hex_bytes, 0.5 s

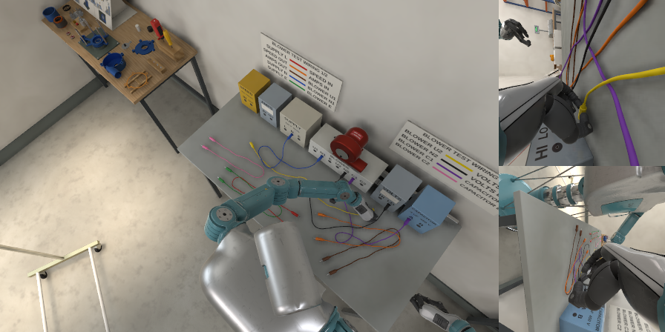R 504 1220 6, 21 77 61, -95 0 32, 13, tips 17 27 106, 18 66 108, 7 44 74. L 410 1356 365, 58 76 27, -43 0 90, 3, tips 17 -33 106, 18 -59 108, 7 -43 74. Base. Camera 1358, -10 91 41, 99 11 0

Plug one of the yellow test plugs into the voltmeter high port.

800800800800800800DD4800800800800800800800800800800800800800800800FFC82373777A8358B27798017FA7D4800800800
